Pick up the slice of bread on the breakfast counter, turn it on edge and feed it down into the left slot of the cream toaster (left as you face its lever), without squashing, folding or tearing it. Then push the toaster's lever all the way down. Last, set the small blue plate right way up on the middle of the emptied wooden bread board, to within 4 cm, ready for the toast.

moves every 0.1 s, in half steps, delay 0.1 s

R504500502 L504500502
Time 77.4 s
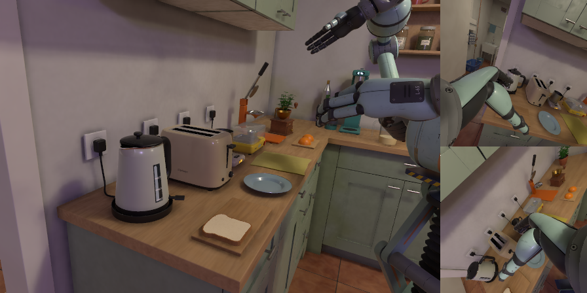C517 R574479483419553474492534594096t515488623i521606624m504606625r487607622e658482534 L562520374498556583599513493096t515512623i521394624m504394625r487393622e626563300

hold
R501502498496498498500
R497506497492496499500
R493512492486492496500e475492497
R489518486481488494500e477496498
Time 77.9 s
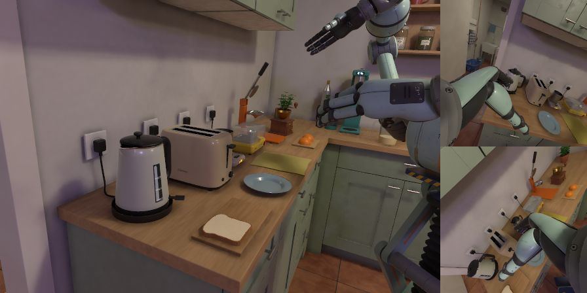C517 R573481482421553468489539591096t515488623i521606624m504606625r487607622e657483535 L562521374498556583599513493096t515512623i521394624m504394625r487393622e626563300

R486520483477486492500e471500502
R484524477471486491500e464504506
R483526470463484490500e463508509
R483526466457480487500e460512510
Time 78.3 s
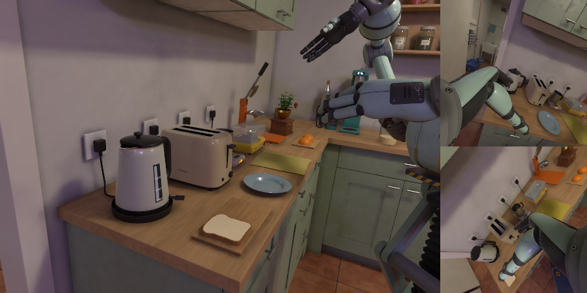C517 R569485476428549452484556581096t515488623i521606624m504606625r487607622e653487539 L562520374498556583599513493096t515512623i521394624m504394625r487393622e626563300

R482522461453480487500e457516511
R482516457447480487500e455520512
R484512453439480483500e450526513
R484504453434480481500e448530514
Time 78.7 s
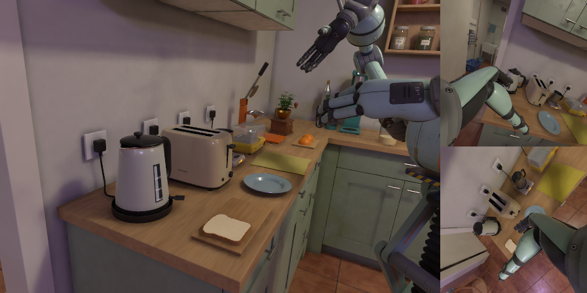C517 R565489466441532426481584551096t515488623i521606624m504606625r487607622e646495544 L562521374498556583599513493096t515512623i521394624m504394625r487393622e626563300

R482494457430484479500e446532513
R478484461425486477500e444536512
R473476468419488474500e443540509
R468470479417492471500e443546509
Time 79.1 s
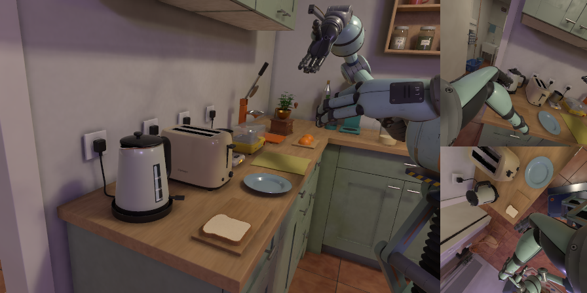C517 R559485454453489412495599490096t515488623i521606624m504606625r487607622e638506548 L562521374498556583599513493096t515512623i521394624m504394625r487393622e626563300

R459468493415496466500e443546505
R447472506414500463500e442550502
R434480519416504457500e437554498
R421492528417508451500e436558495
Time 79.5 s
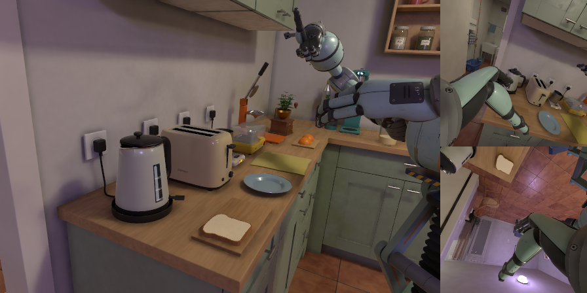C517 R548478454447454429517576438096t515488623i521606624m504606625r487607622e629518550 L562521374498556583599513493096t515512623i521394624m504394625r487393622e626563300

R408514537419512446500e433564492
R397538543422514440500e433564487
R391564541429516435500
R391596536436520429500
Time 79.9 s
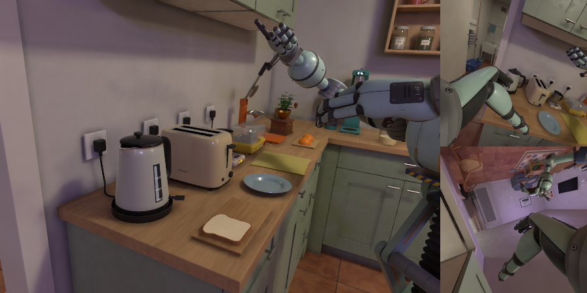C517 R523481463420451467529516406096t515488623i521606624m504606625r487607622e618529549 L562520374498556583599513493096t515512623i521394624m504394625r487393622e626563300

R393634517434518422500
R404640518440522429500
R416646510451524434500e433592454
R428652489458520433500e434574448
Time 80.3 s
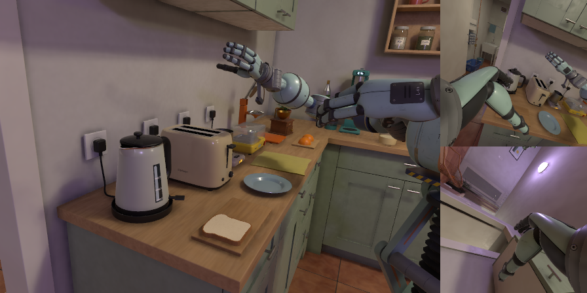C517 R495514468400499499502457410096t515488623i521606624m504606625r487607622e606547543 L562521374498556583599513493096t515512623i521394624m504394625r487393622e626563300

R442650469467518432500e428570436
R455650453477516435500e427564429
R469638442485512441500
R481622436490510445500
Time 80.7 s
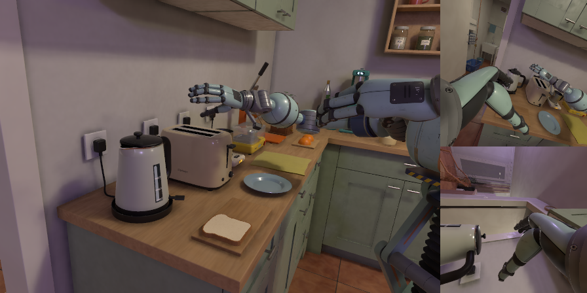C517 R485545461409542506470447421096t515488623i521606624m504606625r487607622e594558532 L562521374498556583599513493096t515512623i521394624m504394625r487393622e626563300

R491604432496510450500
R501590430501506454500
R509576427504504458500
R514560431508502464500
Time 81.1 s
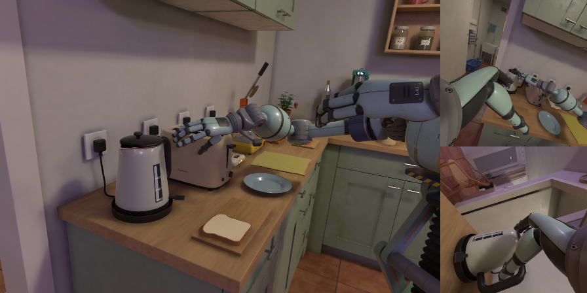C517 R484571444434575510446463424096t515488623i521606624m504606625r487607622e583564518 L562520374498556583599513493096t515512623i521394624m504394625r487393622e626563300

R519552434510500467500
R523540440511500472500
R525532445511498476500
R524524452510498478500
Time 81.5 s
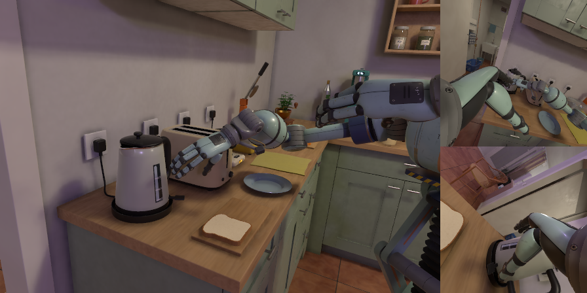C517 R488581430452586516440482422096t515488623i521606624m504606625r487607622e575565505 L562521374498556583599513493096t515512623i521394624m504394625r487393622e626563300

R523518460510498483500e472492441
R521514468508498486500e477490450
R518510475507498490500
R515506482506498492500
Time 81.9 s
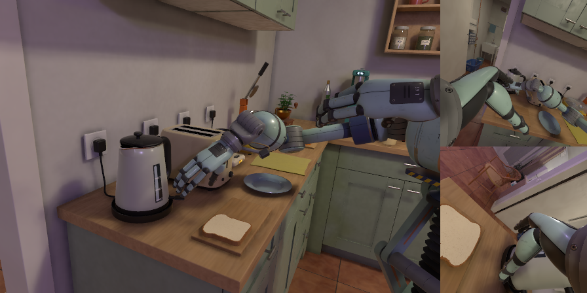C517 R493585423462590522440494420096t515488623i521606624m504606625r487607622e571564498 L562521374498556583599513493096t515512623i521394624m504394625r487393622e626563300

R512502488502498495500
hold
hold
R504498502500500500500
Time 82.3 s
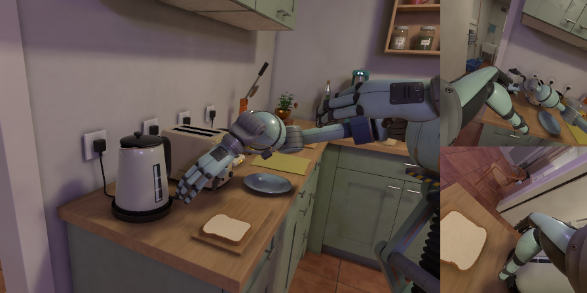C517 R494586421464591522441497419096t515488623i521606624m504606625r487607622e571564496 L562521374498556583599513493096t515512623i521394624m504394625r487393622e626563300

hold
hold
hold
hold
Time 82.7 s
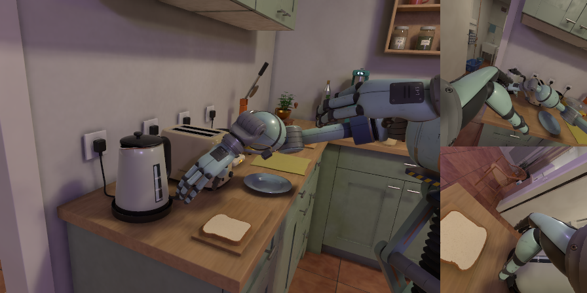C517 R494586421464591523441497419096t515488623i521606624m504606625r487607622e571564496 L562521374498556583599513493096t515512623i521394624m504394625r487393622e626563300

R505496502
hold
hold
hold
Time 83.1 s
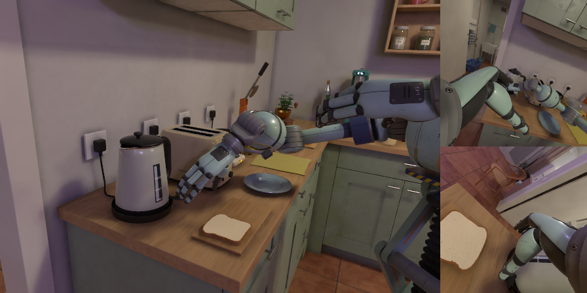C517 R494585421464591523441497419096t515488623i521606624m504606625r487607622e571564496 L562521374498556583599513493096t515512623i521394624m504394625r487393622e626563300

R506508501t500503501i500497501m500496500r500497500
R510518502t500507501i500493501m500493500r500493500
R512530503t500510501i500490501m500490500r500490500
R514538502t500511500i500490500m500489500r500489500
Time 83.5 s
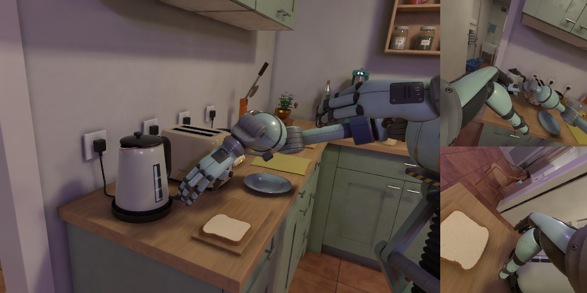C517 R495588421464591523441497419093t515493624i521600626m504601625r488602622e572565497 L562521374498556583599513493096t515512623i521394624m504394625r487393622e626563300

R516544503500498500500t500510500i500490500m500489500r500489500
R514542502t500510500i500490500m500489500r500489500
R510536502t500511500i500489500m500489500r500489500
R508530501t500512500i500489500m500489500r500489500
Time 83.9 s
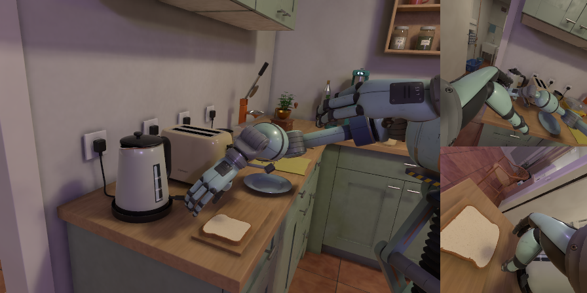C517 R498598421464591522442497419067t515505624i521587625m504588625r488588622e574570499 L562521374498556583599513493096t515512623i521394624m504394625r487393622e626563300

R506526501t500501500i500499500m500499500r500494500
R504524502t500501500i500501500m500500499r500495500
R502516501i500498500m500498500r500499500
R504510502t500504500i500495500m500495500r500497500
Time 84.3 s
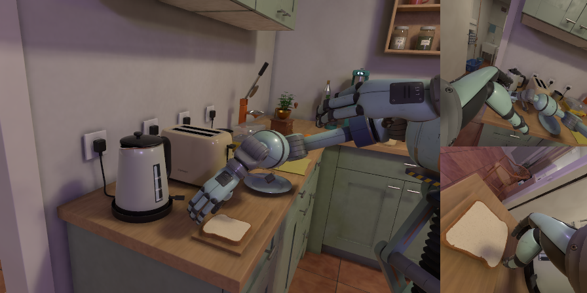C517 R498604422464591522442497419056t515511624i521582626m504582625r488579622e576572499 L562521374498556583599513493096t515512623i521394624m504394625r487393622e626563300

R504506500t500505500
Rt500505500i500496500m500496500
Rt500501500i500499500m500499500r500497500
Rt500501500i500499500r500495500
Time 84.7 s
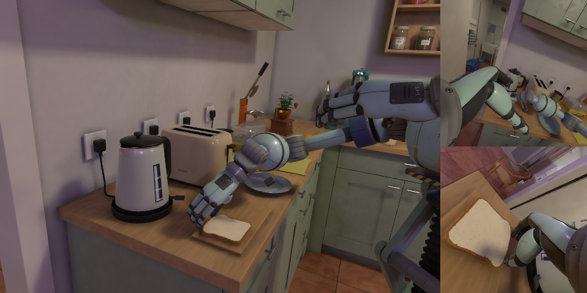C517 R498605421464591522442497419046t515516624i521577626m504577625r488577622e576573499 L562521374498556583599513493096t515512623i521394624m504394625r487393622e626563300

Ri500501500m500501500r500502500
R508498497
R513498495
R523500493500504500500
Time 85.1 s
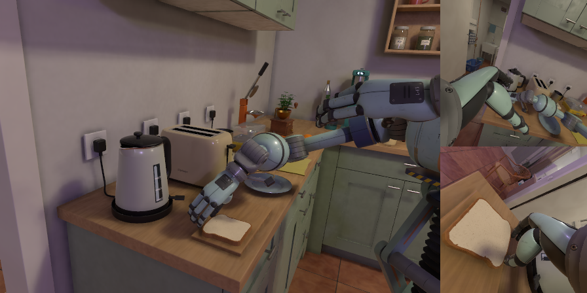C517 R499605421464591522442497419047t515516624i521577626m504578625r488578622e576573499 L562521374498556583599513493096t515512623i521394624m504394625r487393622e626563300

R530500492500510500500
R536498488500512500500
R538498489500512500500
R537498491500512500500
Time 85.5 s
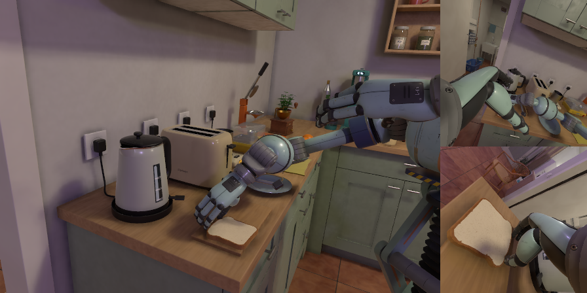C517 R505605419466591524436497423047t515516624i521578626m504578625r488578622e577575498 L562521374498556583599513493096t515512623i521394624m504394625r487393622e626563300

R535500490500512500500
R534498487500510500500
R534498487500510500500
R531498490500510500500
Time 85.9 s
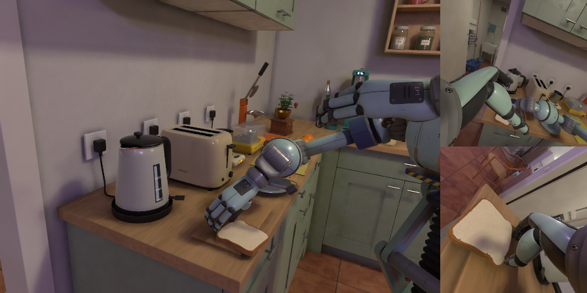C517 R512605416468591527430496429047t515516624i521578626m504578625r488578622e577577496 L562521374498556583599513493096t515512623i521394624m504394625r487393622e626563300

R524498491500508500500
R515498496
hold
hold
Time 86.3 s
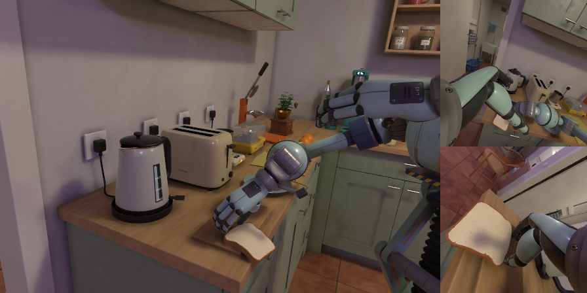C517 R516605414469591528427496432047t515516624i521578626m504578625r488578622e577579494 L562521374498556583599513493096t515512623i521394624m504394625r487393622e626563300

hold
R501488503t500497500i500503500m500503500r500503500
R501476503499502502500t500495500i500505500m500505500r500504500e490488489
R513466501493504510500i500504500r500504500e495494498
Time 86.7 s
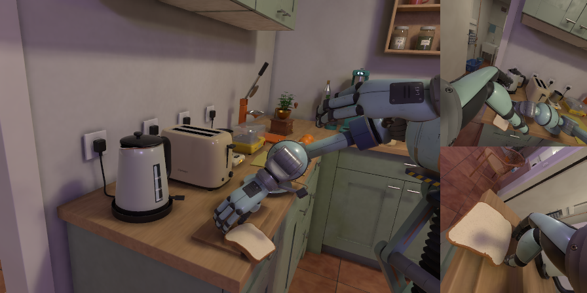C517 R516604415469591528427496432049t515515624i521579626m504579625r488580622e576577495 L562521374498556583599513493096t515512623i521394624m504394625r487393622e626563300

R527464499487508518500e505506504
R539470500483510523500
R546476501481512527500
R550490501480512528500
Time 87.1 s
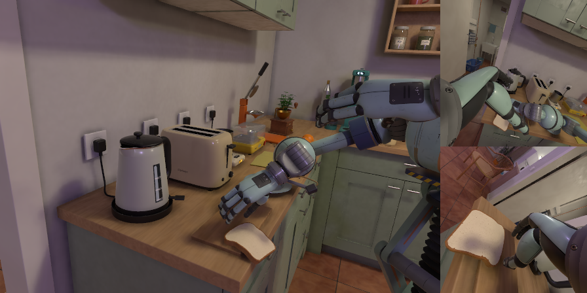C517 R521597414458588522424479438056t515511624i521582626m504582625r488583622e580580498 L562520374498556583599513493096t515512623i521394624m504394625r487393622e626563300

R553500500480512528500
R553510500480512528500
R552516497480512528500
R547520493480512528500
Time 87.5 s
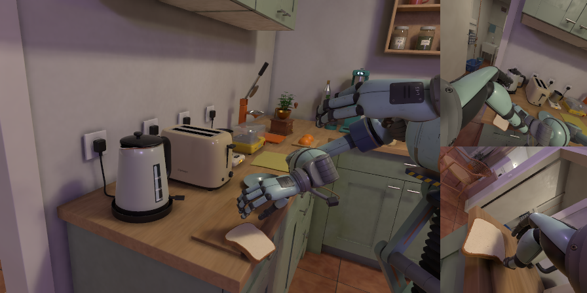C517 R531597414441580513426454450056t515511624i521582626m504582625r488583622e588590501 L562521374498556583599513493096t515512623i521394624m504394625r487393622e626563300

R544524491480512528500e535544485
R540526494482512529500e533540486
R537524497482512529500e535538485
R534522502480512530500e534534487
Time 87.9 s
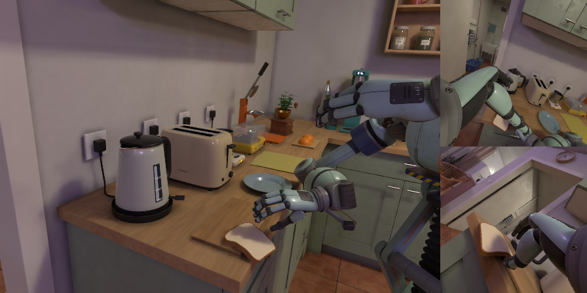C517 R540602412426567509435433465056t515511624i521582626m504583625r488583622e597599499 L562521374498556583599513493096t515512623i521394624m504394625r487393622e626563300

R532522506480514530500
R526522505480512528500
R518520499480512528500
R505522489480512528500
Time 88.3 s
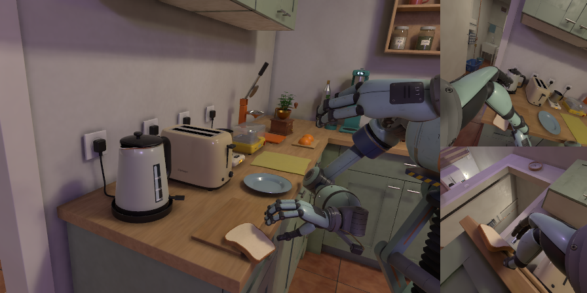C517 R545606412414550507449416482056t515511624i521582626m504583625r488583622e605606497 L562520374498556583599513493096t515512623i521394624m504394625r487393622e626563300

R497522479480512528500
R489520471482512525500
R485518469486508522500
R487512475491506516500
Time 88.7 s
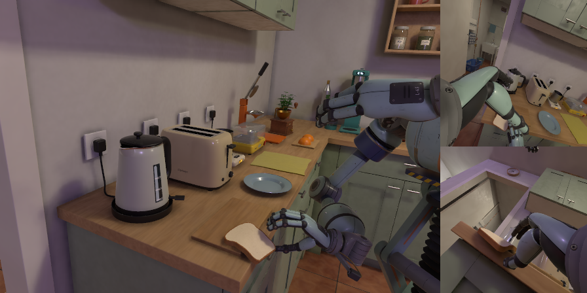C517 R543610407406533510466406498056t515511624i521582626m504583625r488583622e607611485 L562521374498556583599513493096t515512623i521394624m504394625r487393622e626563300

R492506483493504510500
R497502492e487496475
hold
hold
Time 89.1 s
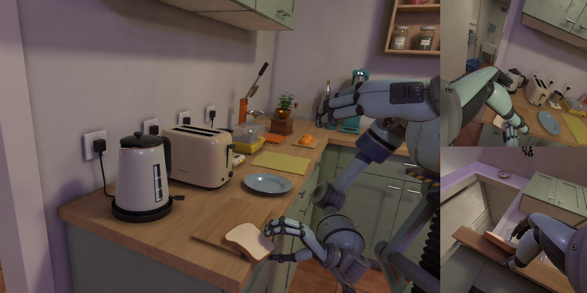C517 R541612404404527511473404503056t515511624i521582626m504583625r488583622e606611481 L562520374498556583599513493096t515512623i521394624m504394625r487393622e626563300

R504498502
Rt500503500i500498500m500498500r500498500
R501498498500502500500t500506500i500495500m500495500r500495500
R497498497500504500500
R495496496500504500500t500505500i500495500m500495500r500495500
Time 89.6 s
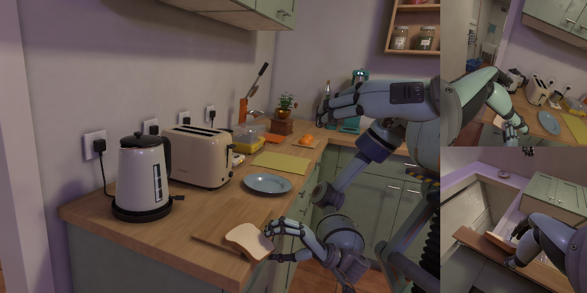C517 R541612404405528511473404503049t515515624i521579626m504580625r488580622e606611480 L562521374498556583599513493096t515512623i521394624m504394625r487393622e626563300

R493496497500504500500t500504500i500495500m500495500r500495500
R494498499500504500500t500504500i500495500m500495500r500495500
R497498501t500504500i500494500m500495500r500495500
R499496502t500504500i500494500m500495500r500495500
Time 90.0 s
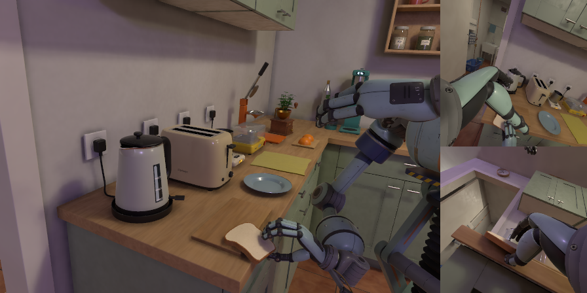C517 R539612403405528514473404504039t515520624i521573626m504574625r488574622e606611478 L562521374498556583599513493096t515512623i521394624m504394625r487393622e626563300

R497496503t500504500i500494500m500495500r500495500
R497496503t500504500i500494500m500495500r500495500
R498496504t500504500i500494500m500495500r500495500
Rt500504500i500494500m500495500r500495500
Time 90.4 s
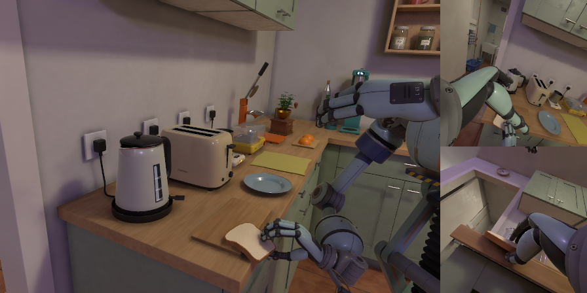C517 R538611404405528514473404504026t515525624i521565626m504567625r488567622e605611478 L562521374498556583599513493096t515512623i521394624m504394625r487393622e626563300

R501496503t500505500i500494500m500495500r500495500
Rt500505500i500494500m500495500r500495500
R502498501t500505500i500495500m500495500r500495500
Rt500505500m500495500r500495500
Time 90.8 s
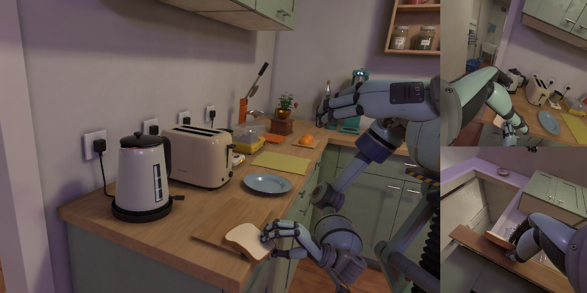C517 R538611404405528514473404504016t515529625i521559626m504562625r488562622e605611479 L562520374498556583599513493096t515512623i521394624m504394625r487393622e626563300

Rt500505500m500495500r500496500
Rt500506500
Rt500503499i500496499m500499499r500497500
Rt500503499i500495499m500498499r500494500
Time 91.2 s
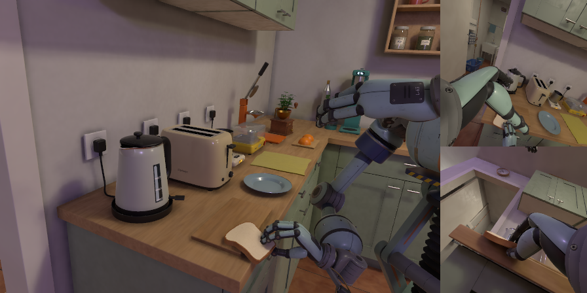C517 R538611404405528514473404504009t516534625i521557626m504558626r488557622e605611478 L562520374498556583599513493096t515512623i521394624m504394625r487393622e626563300

Ri500495499r500492499
Rr500493499
hold
hold
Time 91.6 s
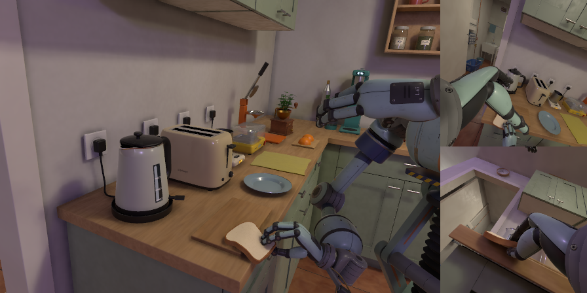C517 R538611404405528514473404504007t516534624i521554626m504557625r487552622e605611478 L562520374498556583599513493096t515512623i521394624m504394625r487393622e626563300

R502490501
R502480501
R501470503
R499460506503500499500
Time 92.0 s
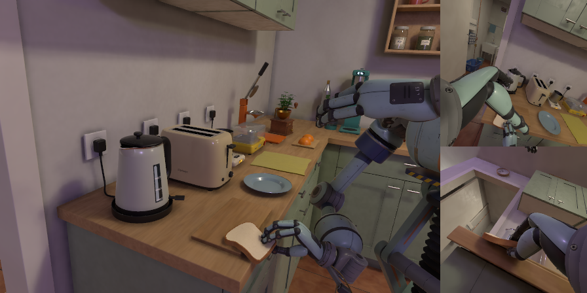C517 R538608404405528514472404504006t516534624i521554626m504556625r487550622e605610479 L562521374498556583599513493096t515512623i521394624m504394625r487393622e626563300

R492450518506498496500
R482442534512494492500e468472542
R471436555521490488500e460456570
R464432569525488483500e461444586
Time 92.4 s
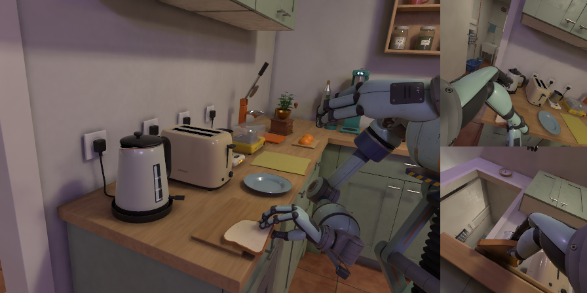C517 R534596411406533513466406493006t515534624i521553625m504556625r487549621e600605490 L562521374498556583599513493096t515512623i521394624m504394625r487393622e626563300

R462426575528488482500e463432591
R462426573528488482500e465422587
R460426574528486482500e469410587
R461428572528486482500e477404584
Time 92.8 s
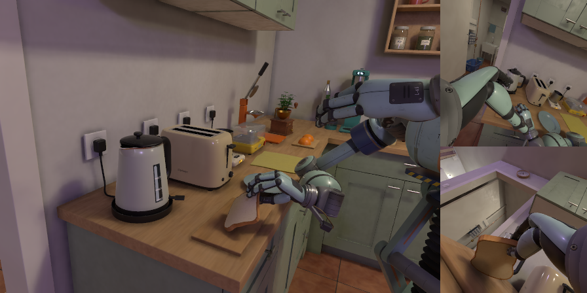C517 R526582425410542512456414473006t515534624i521553625m504556625r487549621e594587512 L562520374498556583599513493096t515512623i521394624m504394625r487393622e626563300

R460426574528488482500e483396576
R459426576528488482500e492390571
R459426576529488480500
R460428574529488480500
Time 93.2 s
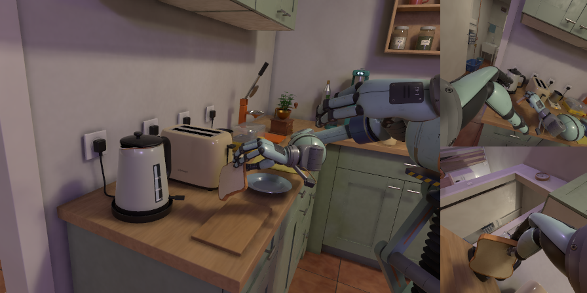C517 R516567442416552514449429452005t515534624i521553625m504556625r487549621e594563530 L562521374498556583599513493096t515512623i521394624m504394625r487393622e626563300

R460428574529486480500
R461430577527486479500
R461432577527488479500
R460432578529488480500
